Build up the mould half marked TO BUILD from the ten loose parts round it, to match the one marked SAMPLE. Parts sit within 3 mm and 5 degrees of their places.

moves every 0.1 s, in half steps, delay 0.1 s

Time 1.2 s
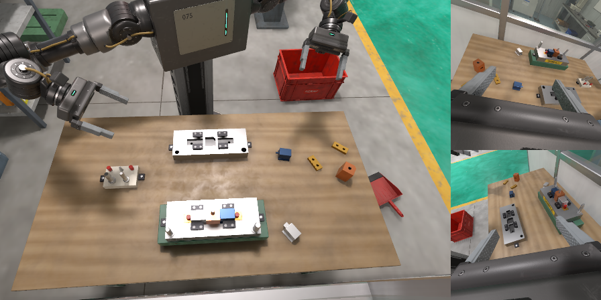C560 R435636353586550488489495401110e338637398 L579634396479544413402486516110e629590508

hold
B500500495
B500500482
B500500464
R496500500 L496500498 B500500447
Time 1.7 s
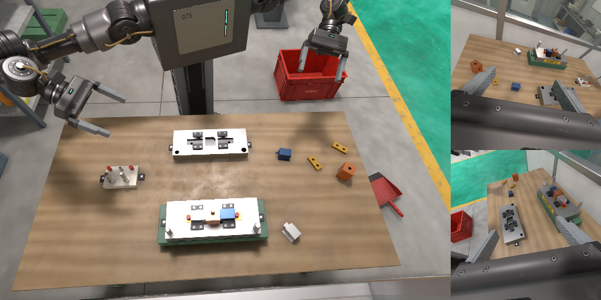C560 R429636355585550484485495401110e335636405 L575634392475544414403485521110e630590500

B500500437
L496498498 B500500430
R499500502 L498498499 B500500431
B500500437
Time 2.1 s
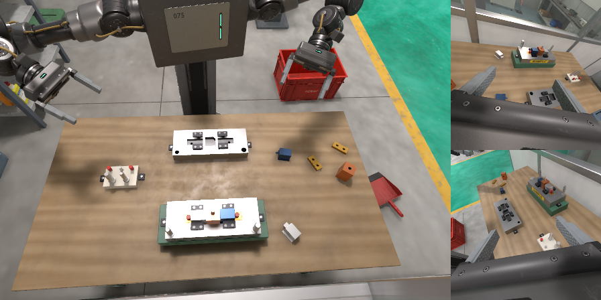C560 R405636366581550468466495406110e323637433 L556634374459544420409486539110e630590470

B500500449
B500500464
R503500499 L504500502 B500500482
hold
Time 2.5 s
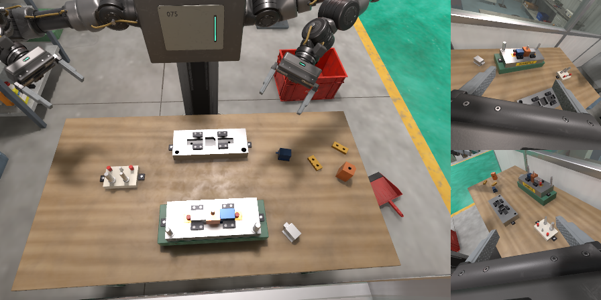C560 R392636375577550460456495410110e318637451 L543634366451544425414486548110e628590453

hold
R503498499
L500500500
hold
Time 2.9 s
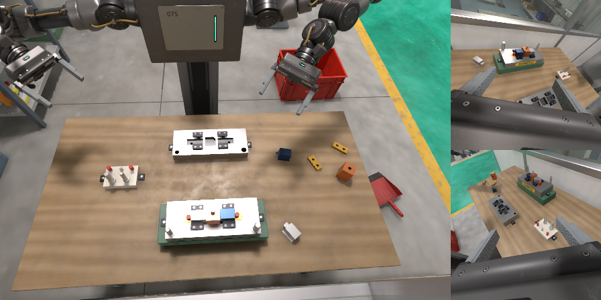C560 R393636375577550460456495410110e318636450 L544634366451544425414486548110e628590454

hold
hold
R507516486501502503460 L515516496501502498474e513530502
R515536470504506506460 L530536493504504497500e521558506
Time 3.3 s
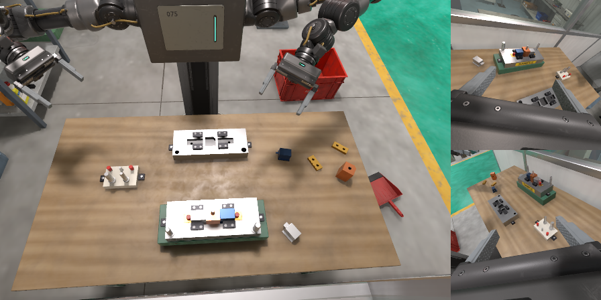C560 R393638373576551459455495411099e318636450 L545636366451545426414486549100e629592454

R523556449509516513460 L547558490511510492500e528582507
R530568435513526520460 L561572490518518486500e523576507
R532578427517532524460 L570582490522526482500e515560501
R529580427519536525464 L572582491524528478500e506538487
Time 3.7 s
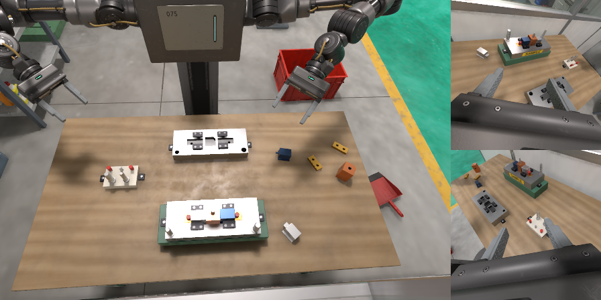C560 R399651360560565454441497419049e319615445 L557650363446558439420488559084e633606455

R528582425522538524500 L573584492524530474500e500524473
R528582425524538523500 L574584490523530471500e498514463
R530584426525536521500 L574584490521530470500e491506451
R529582432524534519500 L574584490520530469500
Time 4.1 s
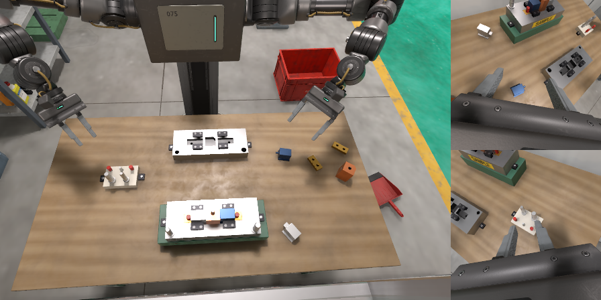C560 R405668345537581454423499436034e335588420 L572667361449576460432493573084e633610448

R529580441520528514500 L576584491518530469500
R524572452515520510500 L574582490516530468500e479490434
R516560468 L572584489513528469500e477498433
R509544482502504501500 L568584489511526470500e481514439
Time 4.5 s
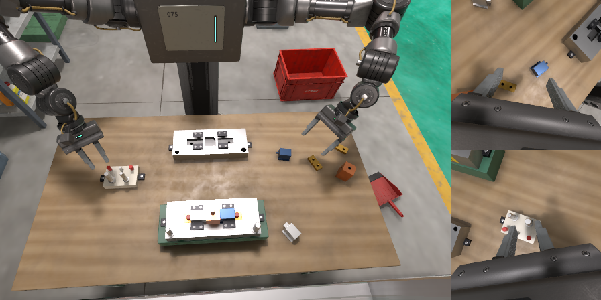C560 R409681337527587458416500445034e351585400 L586682359458588477446497584084e629609436

R503526495 L556580490508520475500
L540574491503512484500
L521562493502506492500
L506546496
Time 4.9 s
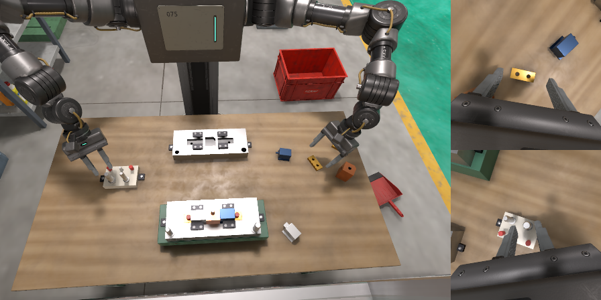C560 R409684336527587458416500445034e351587398 L594698357467593484455499589084e626613427

L498522499
L498508499
hold
hold
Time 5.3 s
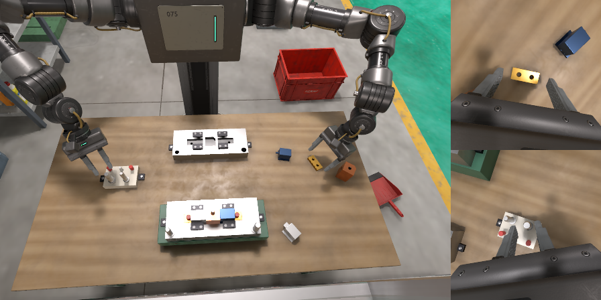C560 R409684336527587458416500445034e351587398 L594700357468593484455500589084e625614426

hold
L498514499
L494528499498500499500
L492534498
L495526497
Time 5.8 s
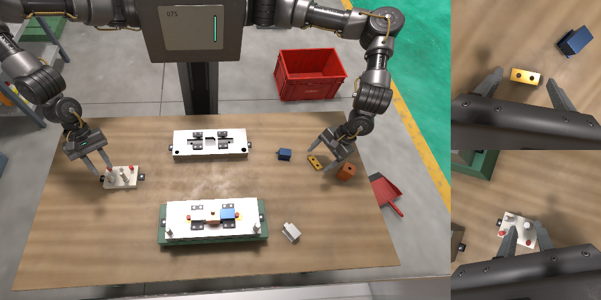C560 R409684336527587458416500445034e351587398 L593704356468593483455500589084e625616425

L498514499
hold
hold
L500500500500500500460
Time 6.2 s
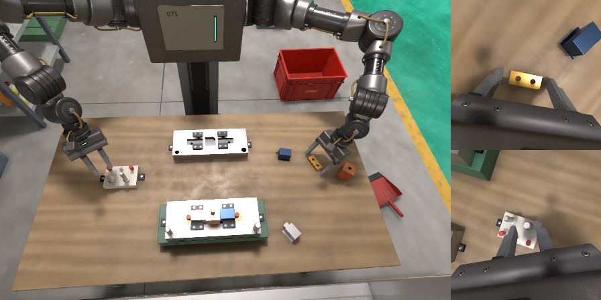C560 R409684336527587458416500445034e351587398 L593707356468593483455500589084e625617425

L500500500500500500460
L498500499500500500460
L500498500500500500460
L500498500500500500460
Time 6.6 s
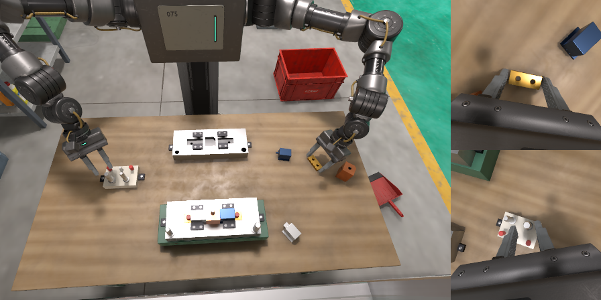C560 R409684336527587458416500445034e351587398 L593707356468593483455500589060e625617425

L500500500500500500490
L500500500500500500490
L500500500500500500490
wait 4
L497476501
L490452502
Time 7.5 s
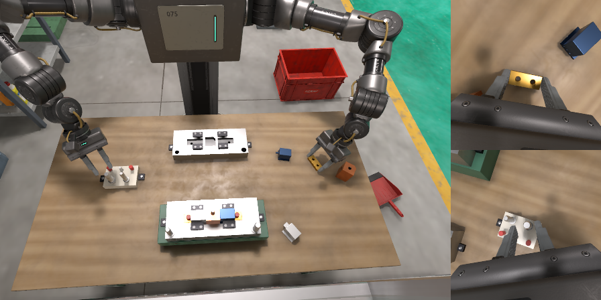C560 R409684336527587458416500445034e351587398 L593706356468593484455500589060e625617425

L463434502500494500500
L436430508500486500500
L412436510500478500500e494470499
L403448512500472500500e489470490
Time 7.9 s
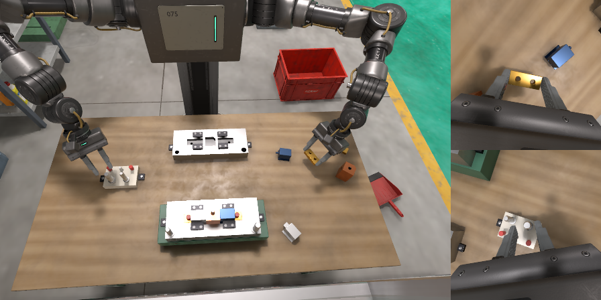C560 R409684336527587458416500445034e351587398 L582693358470593480447501585060e625611427

L395460510502468501500
L395468513502466501500
L394472512499464502500
L391474513499464502500
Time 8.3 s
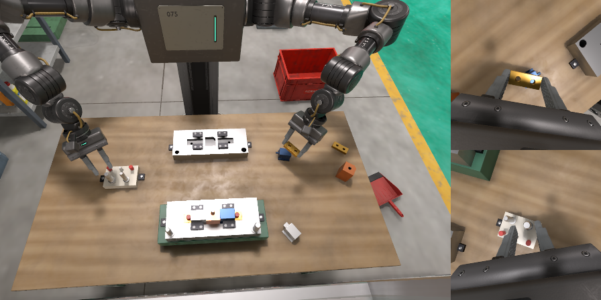C560 R409684336527587458416500445034e351587398 L558685361476593473426501568060e620606420

L389478512502464501500e442458429
L391480513502464501500
L389484512500464500500
L391488513500466500500
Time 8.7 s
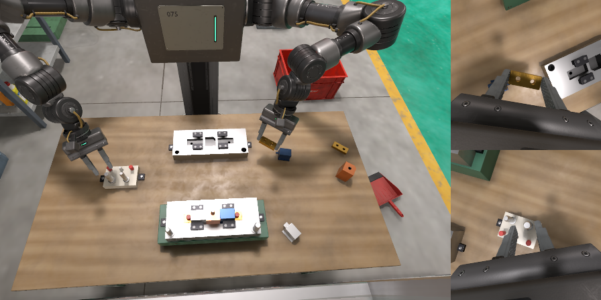C560 R409684336527587458416500445034e351587398 L539682363483593469413501550060e605598405

L390490515500464500500e374452416
L390490515502464501500e359450424
L393492514500464500500e349452436
L390496515500464500500
